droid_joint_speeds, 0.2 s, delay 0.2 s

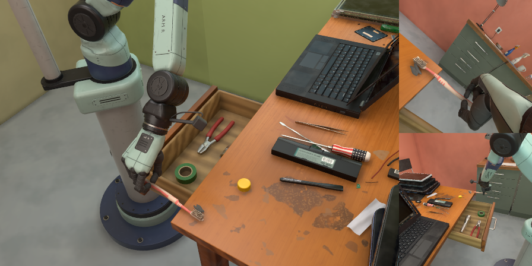R joints 29 51 -50 110 -19 19 87, 93 -513 773, -14 -6 -99, -66 -74 14, 0, tips 19 36 107, 19 55 108, 6 45 63, -10 43 56, -22 41 51. Camera 173 -1063 1447, 7 71 -70, 98 -20 -10

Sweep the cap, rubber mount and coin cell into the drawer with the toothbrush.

[-0.05, -0.04, -0.09, 0.24, -0.26, -0.68, -0.26, 1.00, 0.000, 0.000, 0.000, 0.000, 0.000, 0.000, 0.000, 0.000, 0.000, 0.000, 0.000, 0.000, 0.000, 0.000, 0.000]
